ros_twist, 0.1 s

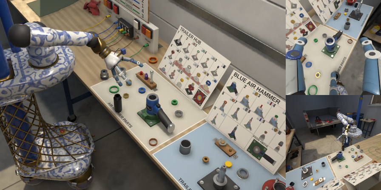R 407 -367 246, 52 -54 -66, -85 -36 -38, 142, tips 0 -82 147, 71 41 147, -71 41 147. Base. Camera -26 -1478 1231, 30 67 -68, 91 -41 0

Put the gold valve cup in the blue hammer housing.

twist: {linear: {x: 0.000, y: 0.000, z: 0.000}, angular: {x: 0.00, y: 0.00, z: 0.00}}
gripper: {position: 0.142}
thumb: {thumb_x: 0.000, thumb_y: 0.000, thumb_z: 0.000}
index: {index_x: 0.000, index_y: 0.000, index_z: 0.000}
middle: {middle_x: 0.000, middle_y: 0.000, middle_z: 0.000}
cmd_vel: {linear: {x: 0.057, y: -0.067}, angular: {z: 0.14}}
